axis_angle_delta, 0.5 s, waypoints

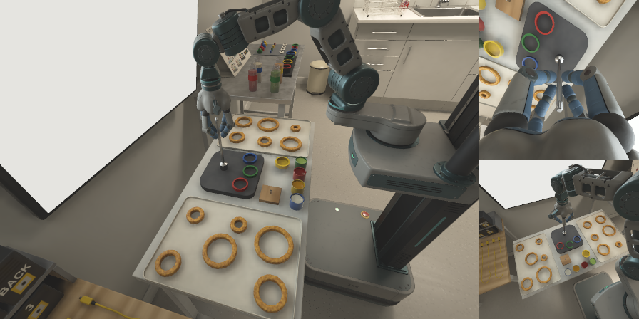R 624 152 201, 0 0 -100, 96 -28 0, 20, tips 0 -20 157, 20 0 157, 0 19 158, -19 0 157. Base. Camera 351 716 632, 25 -69 -67, -96 -29 -6

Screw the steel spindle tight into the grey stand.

position: 0.0 0.0 0.0; rotation: 0.00 0.00 1.00 61.4; gripper: 2.1; thumb: 0.0 0.0 0.0; index: 0.0 0.0 0.0; middle: 0.0 0.1 0.0; ring: 0.0 0.0 0.0
base: 0.0 0.0 0.0
